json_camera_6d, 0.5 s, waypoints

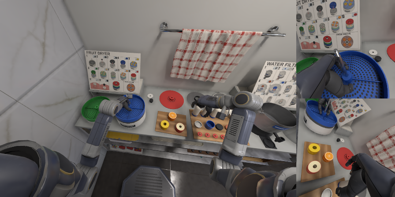R 301 72 601, 4 60 80, -63 -61 48, 46, tips 15 5 125, 15 88 125, 6 43 74, -10 40 66, -22 40 59. L -131 54 700, 38 48 79, 37 71 -60, 43, tips 15 -18 124, 24 -75 125, 7 -76 125, -10 -40 61, -22 -41 55. Base. Head 5 50. Camera 1500, 0 -64 -77
{"right": {"position": [0.301, 0.072, 0.601], "rotation": [-0.775, 0.525, -0.352, -0.631, -0.608, 0.483], "gripper": 0.046, "thumb": [0.015, 0.005, 0.125], "index": [0.015, 0.088, 0.125], "middle": [0.006, 0.043, 0.074], "ring": [-0.010, 0.040, 0.066], "little": [-0.022, 0.040, 0.059]}, "left": {"position": [-0.131, 0.054, 0.700], "rotation": [0.847, -0.523, -0.092, 0.371, 0.706, -0.603], "gripper": 0.043, "thumb": [0.015, -0.018, 0.124], "index": [0.024, -0.075, 0.125], "middle": [0.007, -0.076, 0.125], "ring": [-0.010, -0.040, 0.061], "little": [-0.022, -0.041, 0.055]}, "base": [0.000, 0.000, 0.000], "head": [0.088, 0.873]}

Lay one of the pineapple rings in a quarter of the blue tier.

{"right": {"position": [0.301, 0.072, 0.601], "rotation": [-0.775, 0.525, -0.352, -0.631, -0.607, 0.483], "gripper": 0.046, "thumb": [0.015, 0.005, 0.124], "index": [0.015, 0.088, 0.125], "middle": [0.006, 0.043, 0.074], "ring": [-0.010, 0.040, 0.066], "little": [-0.021, 0.040, 0.059]}, "left": {"position": [-0.148, 0.029, 0.656], "rotation": [0.863, -0.497, -0.093, 0.348, 0.717, -0.604], "gripper": 0.065, "thumb": [0.015, -0.005, 0.124], "index": [0.024, -0.089, 0.125], "middle": [0.007, -0.089, 0.125], "ring": [-0.010, -0.039, 0.065], "little": [-0.021, -0.039, 0.060]}, "base": [0.000, 0.000, 0.000], "head": [0.090, 0.870]}
